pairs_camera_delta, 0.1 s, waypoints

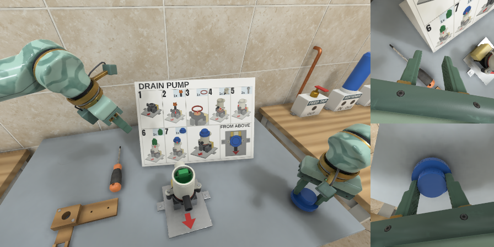R 358 208 459, -1 78 63, -82 -37 44, 43. L -181 5 458, 29 52 80, 73 42 -53, 35. Base. Head 8 39. Camera 486, 0 -78 -63

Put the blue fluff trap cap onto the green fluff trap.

R: position x=-30 y=-33 z=-27 rotation rx=+0.1 ry=-0.2 rz=+0.1 grip=-10 | L: position x=+0 y=+0 z=-1 rotation rx=-0.1 ry=-0.6 rz=-0.4 | base forward=+0 left=+0 turn_left=+0.0 | head pan=-0.5 tilt=+0.1
